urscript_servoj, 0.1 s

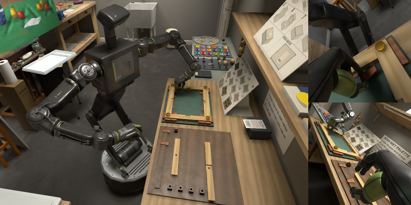R joints 41 76 -58 105 147 -52 -89, 383 -221 152, 8 50 -86, 14 85 51, 36, tips 15 22 124, 24 72 125, 6 72 125, -10 40 66, -22 39 59. L joints 77 85 -106 104 114 -84 -133, 244 398 54, 2 -5 -100, 80 60 -2, 9, tips 16 -29 124, 15 -63 126, 7 -44 68, -10 -41 61, -22 -40 55. Torso joints 443. Base. Camera 933 -697 926, -52 60 -61, 77 64 -3
servoj([0.7080, 1.3337, -1.0156, 1.8362, 2.5635, -0.9024, -1.5537]) # right
rq_move(160) # right
set_thumb([0.015, 0.022, 0.124]) # right
set_index([0.024, 0.072, 0.125]) # right
set_middle([0.006, 0.072, 0.125]) # right
set_ring([-0.010, 0.040, 0.066]) # right
set_little([-0.022, 0.039, 0.059]) # right
servoj([1.3512, 1.4831, -1.8507, 1.8152, 1.9979, -1.4635, -2.3149]) # left
rq_move(231) # left
set_thumb([0.016, -0.029, 0.124]) # left
set_index([0.015, -0.063, 0.126]) # left
set_middle([0.007, -0.044, 0.068]) # left
set_ring([-0.010, -0.041, 0.061]) # left
set_little([-0.022, -0.040, 0.055]) # left
set_torso([0.443])
set_base([0.000, 0.000, 0.0000])

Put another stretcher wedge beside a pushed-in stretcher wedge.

set_index([0.024, 0.073, 0.125]) # right
set_middle([0.006, 0.073, 0.125]) # right
set_little([-0.021, 0.039, 0.059]) # right
servoj([1.3305, 1.4707, -1.8600, 1.7999, 1.9890, -1.4410, -2.3258]) # left
rq_move(255) # left
set_thumb([0.017, -0.035, 0.123]) # left
set_index([0.016, -0.057, 0.125]) # left
set_middle([0.007, -0.044, 0.069]) # left
set_ring([-0.011, -0.041, 0.061]) # left
set_little([-0.021, -0.040, 0.055]) # left
set_base([0.000, 0.000, 0.0001])
